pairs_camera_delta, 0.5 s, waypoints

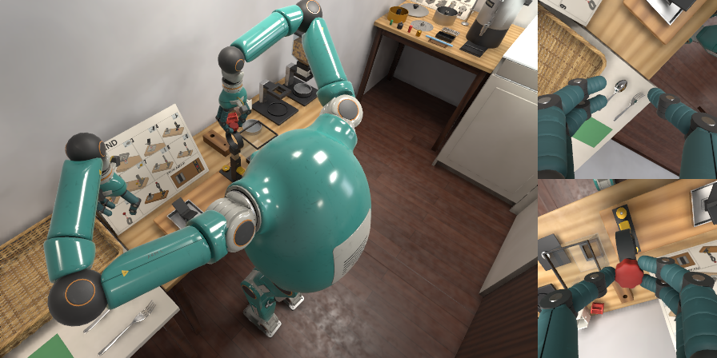R -113 -177 1079, -4 63 78, -84 39 -37, 22, tips 0 -20 145, 12 19 146, -12 20 146. L -395 81 878, -4 61 79, 99 10 -2, 44, tips 0 31 146, 12 -30 147, -12 -30 147. Base. Camera 1059, 4 -62 -79

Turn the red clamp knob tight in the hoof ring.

R: position x=+0 y=+2 z=-1 rotation rx=-2.9 ry=+40.9 rz=+51.8 grip=-15 thumb thumb_x=+0 thumb_y=+15 thumb_z=-6 index index_x=+0 index_y=-10 index_z=-3 middle middle_x=+0 middle_y=-13 middle_z=-4 | L: position x=+0 y=+1 z=+0 rotation rx=-0.5 ry=+0.0 rz=+0.0 grip=-1 thumb thumb_x=+0 thumb_y=+0 thumb_z=+0 index index_x=+0 index_y=+0 index_z=+0 middle middle_x=+0 middle_y=+0 middle_z=+0 | base forward=+0 left=+0 turn_left=+0.0
